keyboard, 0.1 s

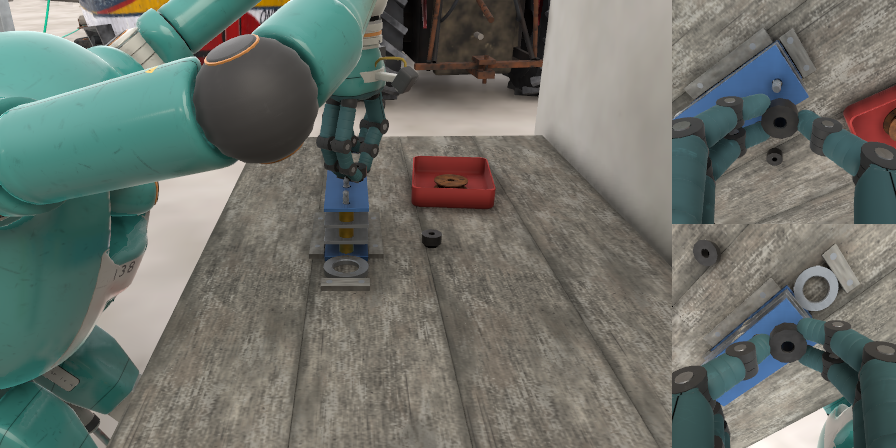R 22 255 734, 0 100 1, -62 1 -79, 17, tips 0 -17 144, 12 17 146, -12 17 146. L 26 257 854, -1 100 0, 62 0 79, 17, tips 0 17 144, 12 -18 146, -12 -17 146. Base. Camera 385, -1 42 91, 100 2 0

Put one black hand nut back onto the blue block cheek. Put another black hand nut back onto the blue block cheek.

R> a3 f4 w1 q6 x15 L> a2 f4 w1 k1 q6 x15
